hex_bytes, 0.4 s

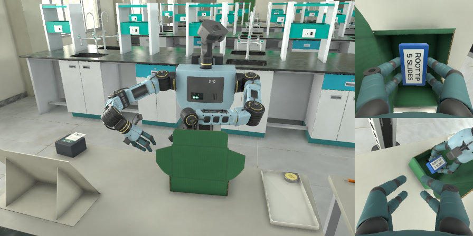R -135 586 1035, 61 76 24, 67 -33 -66, 28, tips 19 -22 131, 19 22 131, -19 22 131, -19 -22 131. L 46 660 1019, 0 100 -1, 18 1 98, 45, tips 19 30 131, 19 -31 131, -19 -30 131, -19 31 131. Base. Camera 771, 0 40 92, 100 1 0

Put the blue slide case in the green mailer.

7FD7FC7FE800800800C0680080080080080080080080080080080080080380898D800800800BBD800800800800800800800800800800800800800800800
